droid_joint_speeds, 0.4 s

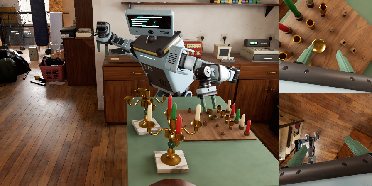R joints 157 84 -91 127 -63 115 -130, 320 -388 234, 0 0 -100, 0 -100 0, 110. L joints -42 54 84 132 63 -100 -99, 225 622 82, 7 41 -91, 99 -17 0, 66. Torso joints 367. Base. Camera 1362 1376 702, -58 -72 -38, -78 63 1

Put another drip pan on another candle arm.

[0.01, 0.00, 0.01, 0.00, 0.01, 0.01, 0.00, 0.00, -0.05, -0.17, -0.14, 0.01, -0.22, 0.20, -0.03, 0.40, -0.002, 0.000, 0.000, 0.000]
